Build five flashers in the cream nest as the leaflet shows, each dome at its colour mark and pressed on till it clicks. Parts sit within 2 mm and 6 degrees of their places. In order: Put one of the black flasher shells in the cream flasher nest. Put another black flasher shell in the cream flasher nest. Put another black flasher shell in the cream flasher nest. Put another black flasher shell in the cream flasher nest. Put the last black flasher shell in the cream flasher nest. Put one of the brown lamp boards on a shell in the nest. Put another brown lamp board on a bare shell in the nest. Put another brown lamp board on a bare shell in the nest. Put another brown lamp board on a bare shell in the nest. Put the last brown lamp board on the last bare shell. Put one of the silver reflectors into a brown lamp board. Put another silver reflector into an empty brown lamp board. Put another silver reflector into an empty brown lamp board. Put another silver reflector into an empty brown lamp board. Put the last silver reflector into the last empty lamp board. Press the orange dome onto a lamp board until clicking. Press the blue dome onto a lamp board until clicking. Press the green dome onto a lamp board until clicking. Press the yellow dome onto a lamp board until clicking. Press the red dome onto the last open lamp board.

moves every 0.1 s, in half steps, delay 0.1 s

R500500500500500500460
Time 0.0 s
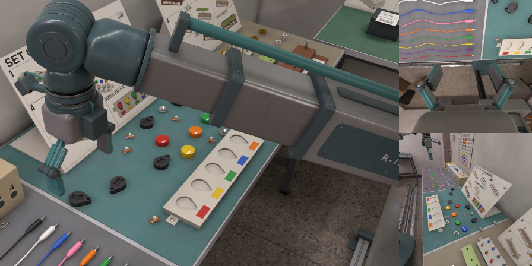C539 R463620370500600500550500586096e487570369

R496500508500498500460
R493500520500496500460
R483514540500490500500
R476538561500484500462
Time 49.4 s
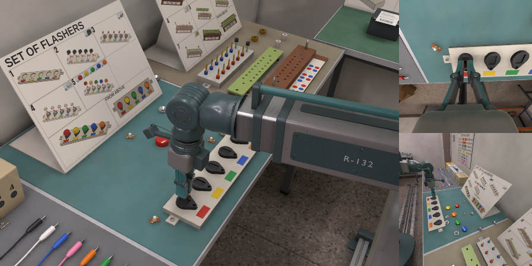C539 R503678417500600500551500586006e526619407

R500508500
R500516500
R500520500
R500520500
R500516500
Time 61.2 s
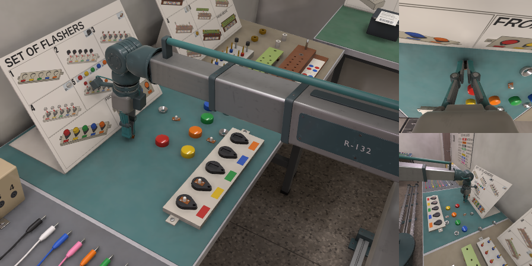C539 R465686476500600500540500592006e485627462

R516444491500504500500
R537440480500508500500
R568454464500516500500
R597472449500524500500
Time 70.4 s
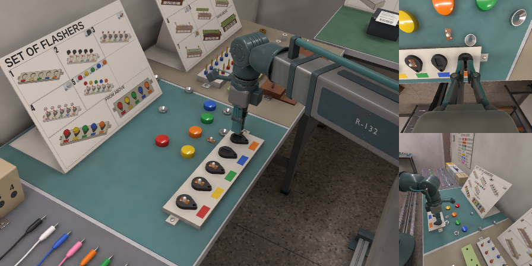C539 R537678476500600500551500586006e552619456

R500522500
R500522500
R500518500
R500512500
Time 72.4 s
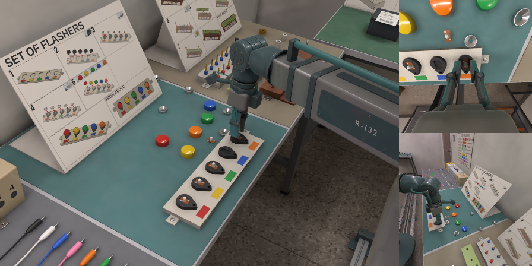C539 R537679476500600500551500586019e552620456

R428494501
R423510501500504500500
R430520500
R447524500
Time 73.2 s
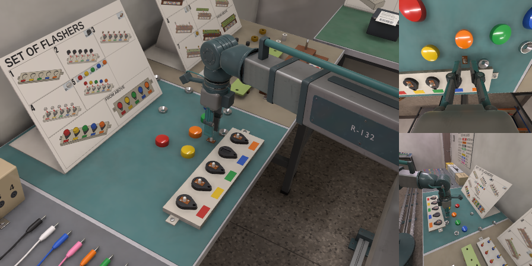C539 R520681476500600500553500585019e536622458

hold
hold
R501508502
R501518502
R500524500
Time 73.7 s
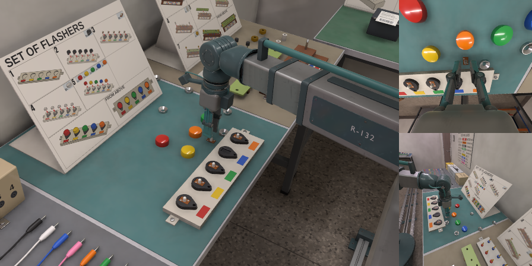C539 R520682476500600500553500585019e536622458

R500526500
R500520500
R500516500
hold
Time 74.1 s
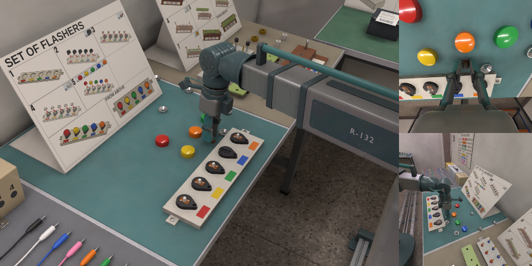C539 R520686476500600500553500585019e536625458

hold
hold
R500500500500500500481
hold
hold
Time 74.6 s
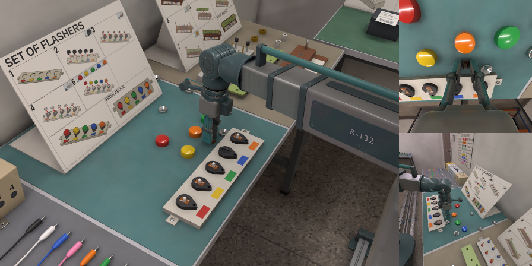C539 R520687476500600500553500585019e536626458

hold
hold
hold
hold
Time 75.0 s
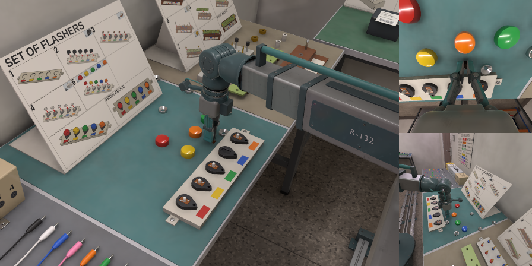C539 R520687476500600500553500585006e536626458

hold
R500482500
R502462499
R506444488
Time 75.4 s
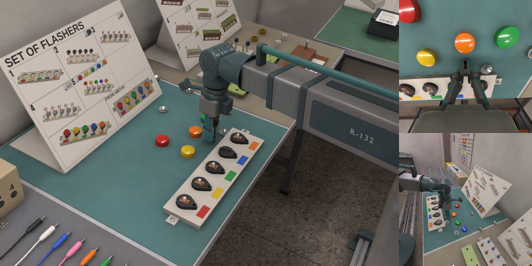C539 R520685476500600500553500585006e536626458

R515440476500498500500
R526454455
R537474440
R539494433500498500500
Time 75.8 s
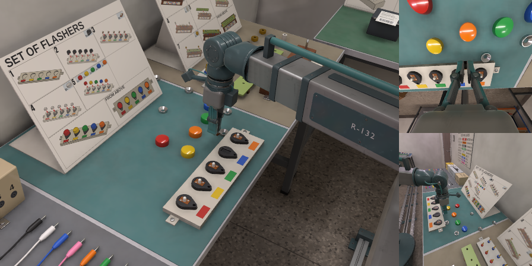C539 R522677472500600500552500585006e538618455

R537504440
R526510455
R517512472
R509510486
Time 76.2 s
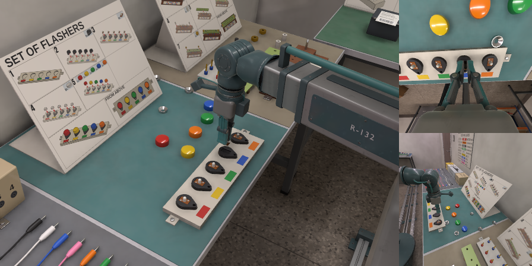C539 R528677463500600500552500586006e545618445

hold
hold
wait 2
R500508500
R500514500500498500500
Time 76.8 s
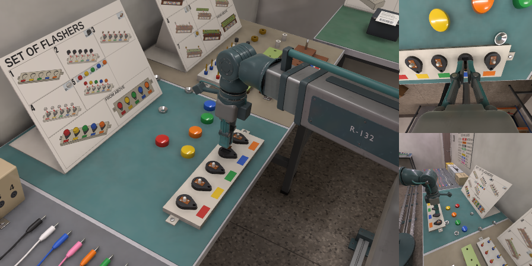C539 R529678461500600500552500586006e546619443

R500520500
R500520500
R500518500
R500512500
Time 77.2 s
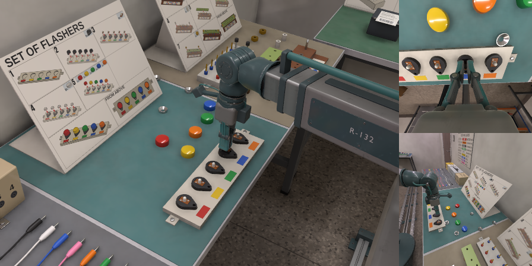C539 R529681461500600500551500586006e546621443

R500508500
hold
hold
hold
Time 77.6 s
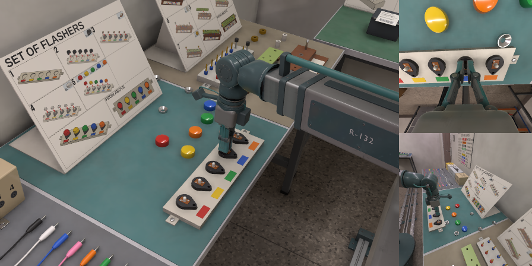C539 R529682461500600500551500586006e546622443

R500502500500500500513
hold
hold
hold
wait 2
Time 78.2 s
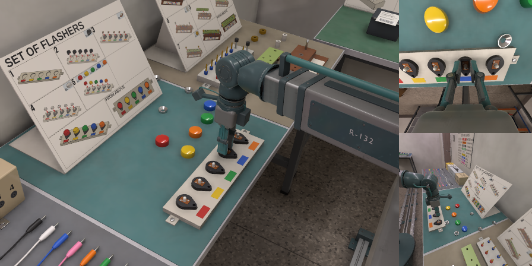C539 R529683461500600500551500586019e546623443

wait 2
R500486500
R500474503500500500520
R499468518
R499472538
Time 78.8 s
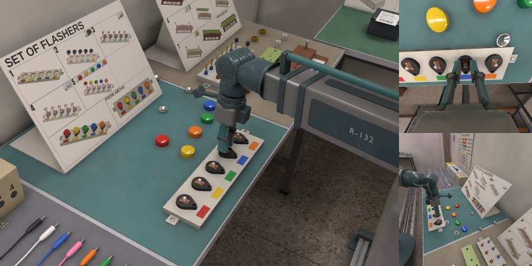C539 R529680462500600500551500586023e546621443

R501484572
R501494597
R501508604
R501520597
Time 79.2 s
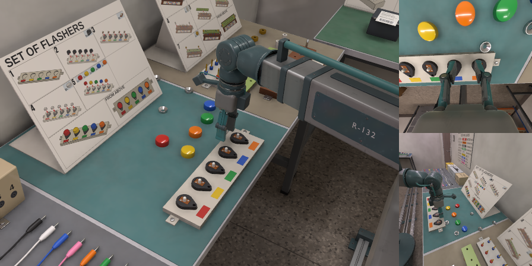C539 R529678473500600500551500586039e545619452

R500524570
R502520546
R500512523
hold
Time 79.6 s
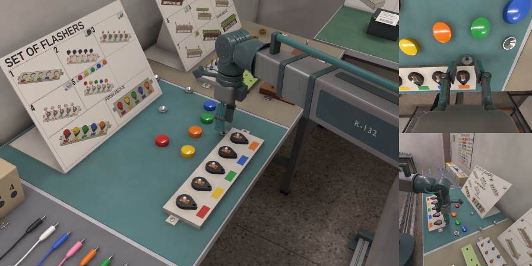C539 R529681484500600500551500586039e544621464

hold
hold
hold
R500512500
R500522500
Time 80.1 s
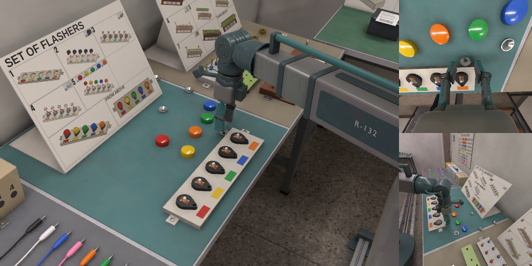C539 R529681485500600500551500586039e544622465

R500530500
R500530500
R500524500
R500518500
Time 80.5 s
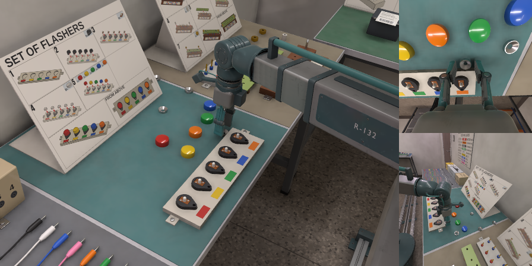C539 R529686485500600500551500586039e544625465

hold
R500504500
hold
R500500500500498500477
hold
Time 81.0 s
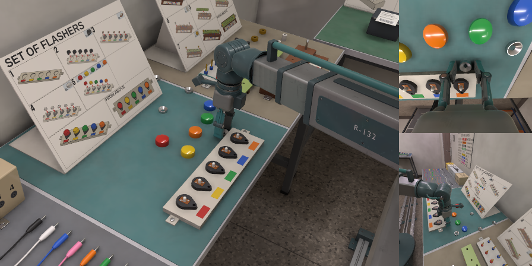C539 R529687485500600500551500586039e544627465

hold
hold
hold
hold
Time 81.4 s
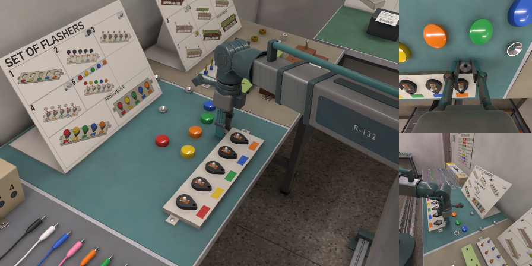C539 R529687485500600500550500586027e544627465

hold
hold
R500482500
R500462500
